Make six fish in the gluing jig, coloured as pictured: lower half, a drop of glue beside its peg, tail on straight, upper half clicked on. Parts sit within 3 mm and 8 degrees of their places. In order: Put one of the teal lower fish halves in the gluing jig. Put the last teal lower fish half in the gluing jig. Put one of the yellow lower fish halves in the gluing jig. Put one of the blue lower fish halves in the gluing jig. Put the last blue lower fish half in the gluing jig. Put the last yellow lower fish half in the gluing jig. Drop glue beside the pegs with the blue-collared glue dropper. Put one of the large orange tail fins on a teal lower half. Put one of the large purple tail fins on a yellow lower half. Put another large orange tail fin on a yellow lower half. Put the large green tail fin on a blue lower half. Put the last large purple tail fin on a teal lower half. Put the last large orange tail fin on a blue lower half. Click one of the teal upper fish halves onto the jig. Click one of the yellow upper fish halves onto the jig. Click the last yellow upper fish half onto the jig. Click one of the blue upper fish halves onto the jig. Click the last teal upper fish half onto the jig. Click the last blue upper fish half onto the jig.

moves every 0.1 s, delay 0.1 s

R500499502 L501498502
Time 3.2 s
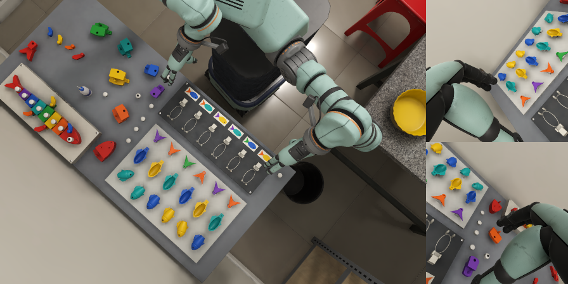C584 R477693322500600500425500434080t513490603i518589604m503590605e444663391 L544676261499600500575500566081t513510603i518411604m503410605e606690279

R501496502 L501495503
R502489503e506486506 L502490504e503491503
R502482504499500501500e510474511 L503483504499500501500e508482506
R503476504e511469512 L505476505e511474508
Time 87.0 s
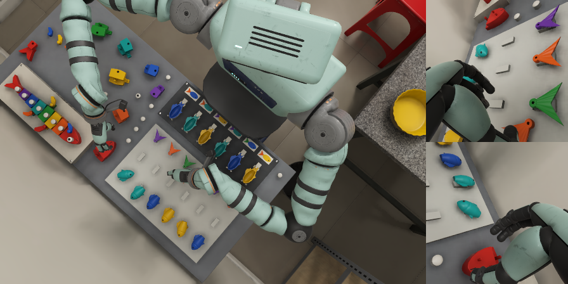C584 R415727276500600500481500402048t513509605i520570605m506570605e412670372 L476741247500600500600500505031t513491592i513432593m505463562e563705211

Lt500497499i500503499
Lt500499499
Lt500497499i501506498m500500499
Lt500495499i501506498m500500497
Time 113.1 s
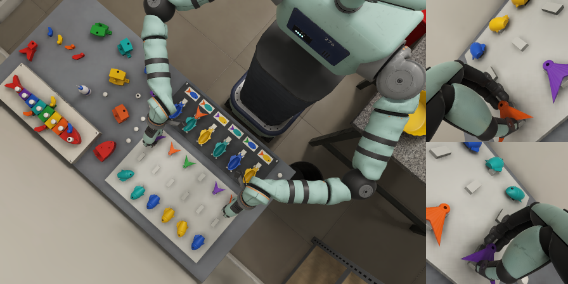C584 R448747278500600500435500424020t513519604i521551605m505553605e461687370 L516747220501600500565500576021t513481605i520447605m505447605e607700242

R532481507 L514480519
R544493509500499499500 L522491529
R549498510 L526497534
R550499510 L526499535
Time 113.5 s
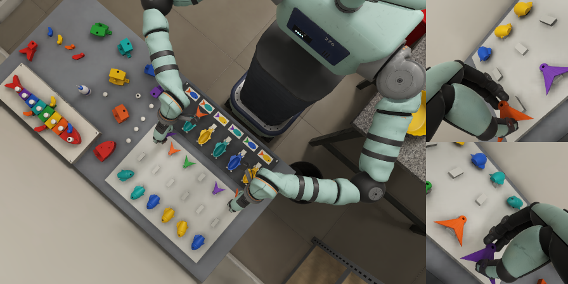C584 R461739281500600500436500423019t513520605i521551606m505553606e460684371 L522740227500600499565500576021t512480605i520447606m505447605e613698240

R550499510500500500500e502502491 L526499535
R549499510500499500500 L526499535
R547499510 L524500533
R543499509 L521500529
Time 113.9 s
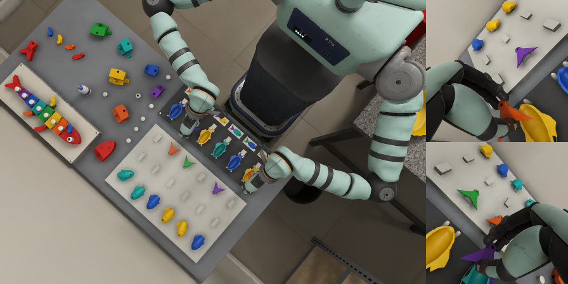C584 R483739285500600499436499423019t513520605i521551606m505553606e461686368 L533739243500600499565501576021t512480605i520447606m505447605e621699240

R534500507 L517501523
R524502506 L512503517
R513502503 L506502509
L502500504500500500500
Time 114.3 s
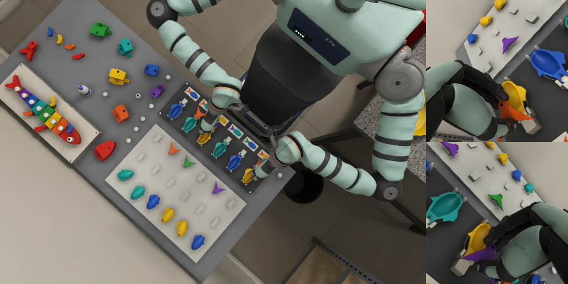C584 R498740288500600499436500423019t513520605i521551606m505553606e463688363 L540740253500600500565500576021t512480605i520447606m505447605e625701241

hold
hold
R500505501498498500500 L499503500502499501500
R500510500497497500500 L498508500503499503500
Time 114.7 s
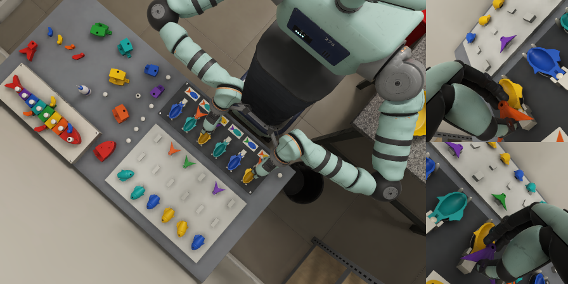C584 R499740288501600499436500423019t513520605i521551606m505553606e463689362 L541741253500600500565500576021t512480605i520447606m505447605e625701241

R500510500 L499509501
R501508500 L500507501
R501506501 L500506501500499500500
R500504501 L500504501
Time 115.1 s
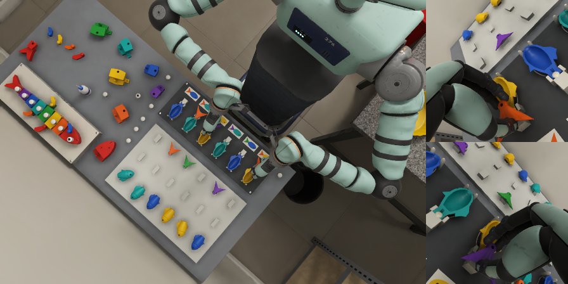C584 R499745288501600497439498421019t513520605i521551606m505553606e464692364 L540745253497600502565500576021t512480605i520447606m505447605e626704242

R500503501 L500502501
R500502501 L501502501
Lt502489498i499506498
hold
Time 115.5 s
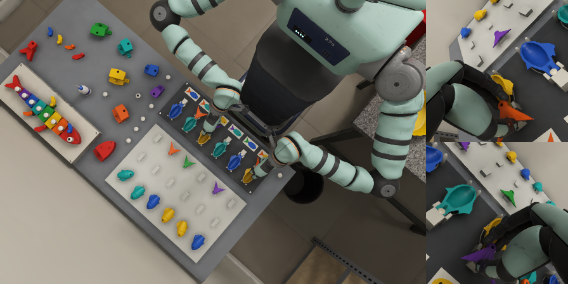C584 R499747288501600497439498421019t513520605i521551606m505553606e464693364 L540747253497600502564500577021t512480605i520447606m505447605e626705243

hold
hold
R502499502500500502500t501506499i499497499m500496499 L501499502497500500500t500495499i500503499m500502499
R503499502499500504500t500501500i500499500m500499500 L501498502494500500500t499500500i500499500m500501500e497500500
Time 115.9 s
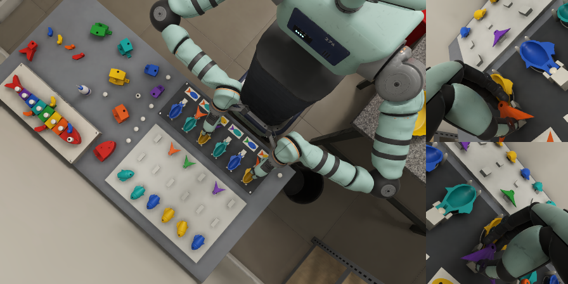C584 R499747288501600497439498421019t513520605i521551606m505553606e464694364 L540747253497600502564500577021t513481605i520447605m505447605e627705243

R502499500t500499500i500501500m500501500 L500498501t500501500m500499500
R500499499t500499500i500502500m500502500 L499499499t500501500i500498500m500498500
R499499499t500498500i500503500m500503500 L498499498t500502500i500498500m500498500
R498498498t500498500i500503500m500503500 L498498499t500503500i500497500m500497500
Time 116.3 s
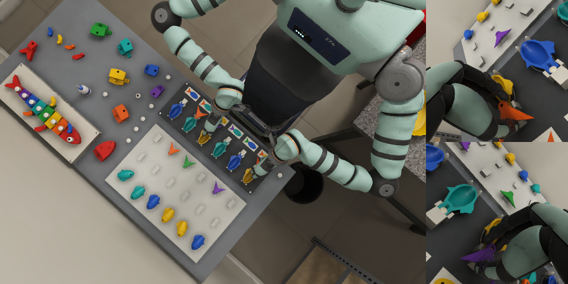C584 R499747288497600496439495421023t513518605i521552606m505554606e465694363 L540747253498600497564504577025t513482605i520445605m505446605e626705243

Rt500494499i500511499m500509499 L499498500t500505500i500493500m500494500
Rt500496499i499510499m500507499 Lt500503500i500494500m500494500
R502499502i499506500m500504500 L502498502t500501500
R503498504t500501500i499501500 L503497503t500498500
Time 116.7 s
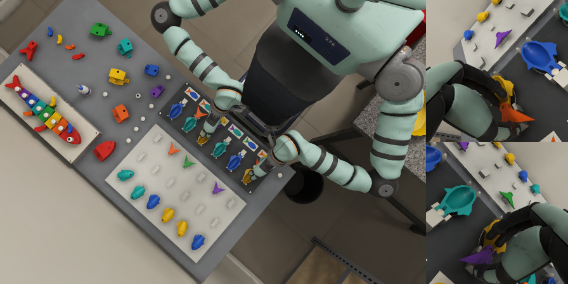C584 R499747287497600496439495421035t513513604i521561605m505562605e465694363 L539747252498600497564504577034t513486605i520439606m505440605e625705243

R503493504t500503500 L502494503t500497500
R502490502t500504501 L501490502
R501493501
L501497501
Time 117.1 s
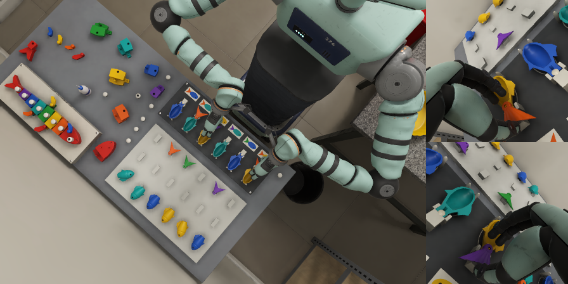C584 R499745288497600496439495421034t513515604i520562605m505562605e464693363 L540745253497600497564504577034t513484605i520438606m505438605e625704243

hold
hold
R499491500t500498500i500502500m500502500 L500493501
R497484497t500492500i500508500m500507500 L500486499500501500500
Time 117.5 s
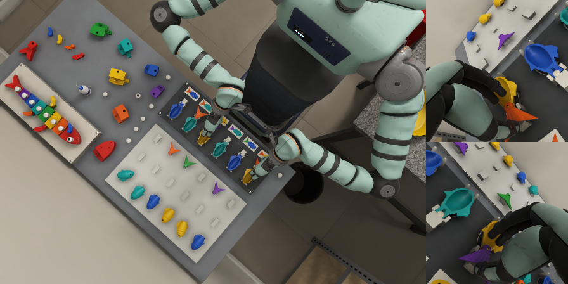C584 R499745288497600496439495421033t513517605i520562605m505563605e464693363 L540744253498600497564504577033t513484605i520438606m505438605e625704243

R490485487501500500500 L497483492500506500500
R482490476502501500500e501489488 L494482484500511499500
R477495468502502499500e504491484 L491482476501515499500
R474498463 L488482469501517499500
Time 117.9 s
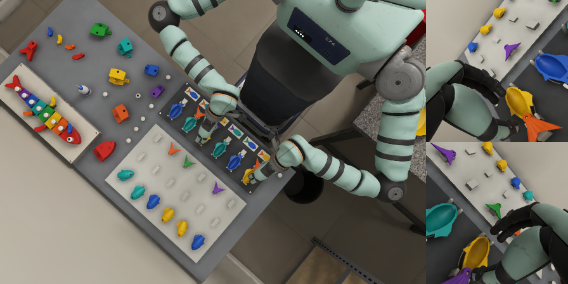C584 R494740280498600498438497422047t513510605i520569605m505569606e464688360 L538738248498600498572503569033t513484605i520438606m505438605e626699240

R472498462500501500500 L487482467501517499500
R473498464501501500500 L488483468501517499500
R474498466501501499500 L489484471500516500500
R476500469500501499500 L490485474500515500500
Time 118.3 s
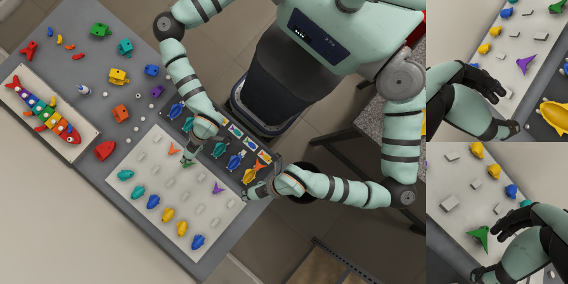C584 R482740263499600501436501423048t513509605i520570605m505569606e468687352 L533731233500600500588500548033t513484605i520438606m505438605e628691238

R483505478 L492488479500512500500
R491510488500501501500 L494491486499508500500
R496508496 L497495494499504500500
R499502500
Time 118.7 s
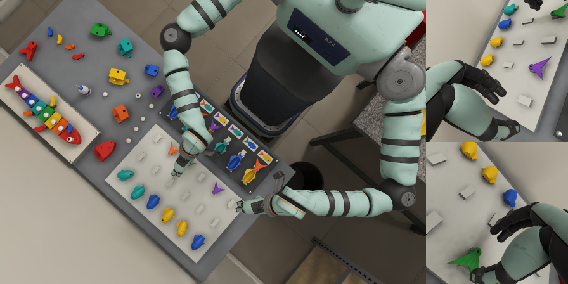C584 R475743254500600502435502424048t513509605i520570605m505569606e473688344 L529727225500600500594500533033t513484605i520438606m505438605e626688237

R500499502499500500500
L501498502
R501500501t500502500i500497500m500497500
R501506501499500500500t500504500i500495500m500495500
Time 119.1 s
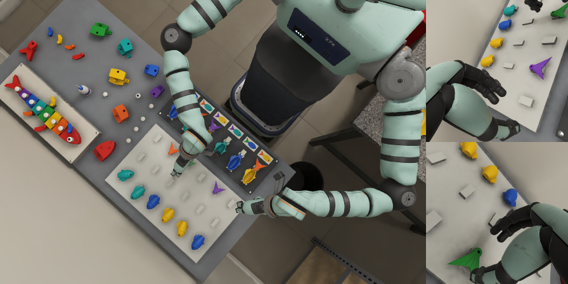C584 R475743254499600502435501424048t513509605i520570605m505569606e473689344 L529726225500600500594500533033t513484605i520438606m505438605e625688237

R501512502498500499500i500495500m500495500
R501513502498500499500t500504500i500495500m500495500
R500510502t499505500i500495500m500494500
R500506502i500495500m500494500
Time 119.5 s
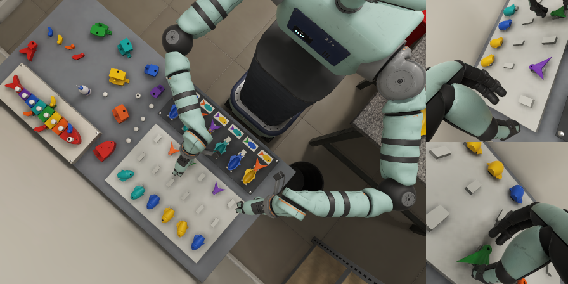C584 R475749254500600500435500424037t513513605i520564605m505563606e474692345 L529727225500600500594500533033t513484605i520438606m505438605e625688237

R501503501t500505500i500495500m500494500
Rt500505500i500495500m500494500
Rt500501500i500495500m500494500
Ri500495500m500494500
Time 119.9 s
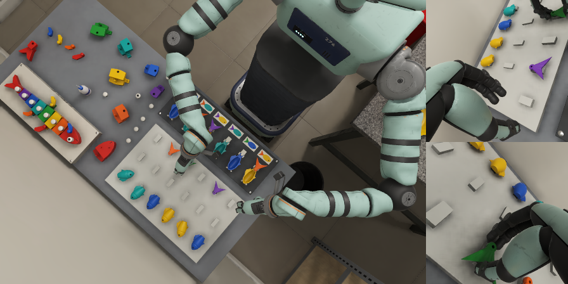C584 R476750254500600500435500424026t512518605i520557605m505555606e474693345 L529726225500600500594500533033t513484605i520438606m505438605e625688237

Ri500495500m500499499
Ri500495500
Rt501504499i500499500m500498499
Rt501509498i500498499m500496499
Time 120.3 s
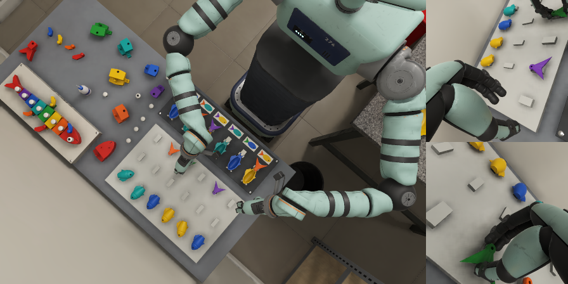C584 R475750254500600500435500424024t512517605i520553606m505554605e474693345 L529727225500600500594500533033t513484605i520438606m505438605e625688237

Rt501511498i499497499m500495499
hold
R500498501i499495498m500494498
R500491501t500510498m500493498
